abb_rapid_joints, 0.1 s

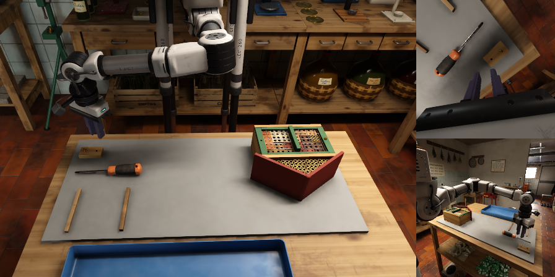R joints -9 100 95 107 82 83 -65, 586 -334 111, 0 1 -100, -53 -85 -1, 22. Torso joints 641. Base. Camera 1328 -45 754, -74 5 -67, 5 100 2
MoveAbsJ [-9.2,99.5,95.2,107.2,82.0,82.9,-65.1], vmax, fine, tool0;
g_MoveTo 22.1;
Set_torso [641.4];
Set_base [0.0,0.0,0.0];

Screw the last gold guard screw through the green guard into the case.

MoveAbsJ [-2.4,97.8,96.9,101.7,83.9,81.9,-75.4], vmax, fine, tool0;
Set_base [0.0,-0.1,0.0];
